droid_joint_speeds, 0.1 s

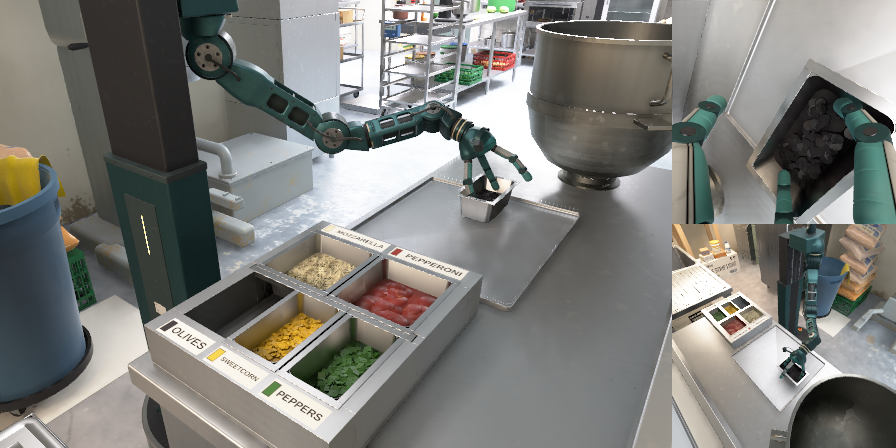R joints 48 48 57 -57 -52 -123, 443 -588 935, 0 -57 -82, 1 82 -57, 135, tips 0 -81 153, 64 37 156, -63 37 156. Torso joints 618. Base. Camera -736 -982 1446, 71 54 -46, 60 -80 -1

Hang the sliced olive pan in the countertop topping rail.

[0.00, -0.01, 0.20, 0.12, -0.11, -0.20, 0.00, 0.000, 0.000, 0.000, 0.000, 0.000, 0.000, 0.000, 0.000, 0.000, 0.000, 0.000, 0.000, 0.00]
